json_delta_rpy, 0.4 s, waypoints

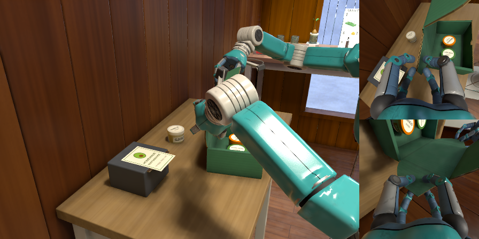R 536 -204 173, 42 70 -57, 69 16 70, 24, tips 0 -20 123, 18 0 123, 0 18 123, -20 0 123. L 570 86 172, 24 -78 -58, -74 -53 41, 24, tips 0 19 123, 20 0 123, 0 -18 123, -20 0 123. Base. Camera 537 741 486, 13 -90 -42, -99 -14 -2

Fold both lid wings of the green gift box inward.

{"right": {"position": {"x": 0.3, "y": -0.1, "z": -0.2}, "grip": 0.07, "thumb": {"thumb_x": 0.0, "thumb_y": 8.3, "thumb_z": -0.1}, "index": {"index_x": -8.0, "index_y": 0.0, "index_z": 0.3}, "middle": {"middle_x": 0.0, "middle_y": -8.7, "middle_z": 0.1}, "ring": {"ring_x": 7.9, "ring_y": 0.0, "ring_z": 0.1}}, "left": {"position": {"x": 0.4, "y": -0.1, "z": 0.3}, "grip": 0.08, "thumb": {"thumb_x": 0.0, "thumb_y": -6.4, "thumb_z": 0.0}, "index": {"index_x": -7.7, "index_y": 0.0, "index_z": 0.1}, "middle": {"middle_x": 0.0, "middle_y": 7.7, "middle_z": 0.1}, "ring": {"ring_x": 7.2, "ring_y": 0.0, "ring_z": 0.0}}, "base": {"forward": -0.2, "left": 0.0, "turn_left": 0.0}}
